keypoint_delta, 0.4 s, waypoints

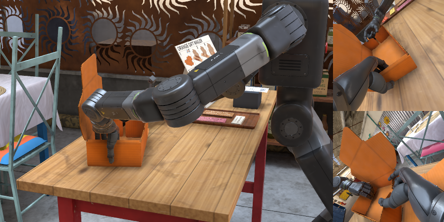R -149 496 1547, -5 12 -99, -100 -1 5, 41, tips 19 9 125, 16 87 126, 7 44 69, -10 41 61, -22 40 55. L -166 544 1308, 0 100 0, -5 0 -100, 26, tips 15 -30 124, 21 -71 125, 4 -70 125, -13 -69 122, -28 -63 110. Base. Camera 574, 0 29 96, 100 0 0

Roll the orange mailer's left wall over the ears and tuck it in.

R501504500505499499495500500t496496499i499503500m500500503r500499503l501500501 L499503494502501524499501473t503469487i499517495m501511496r501505499l501496499 B500500500
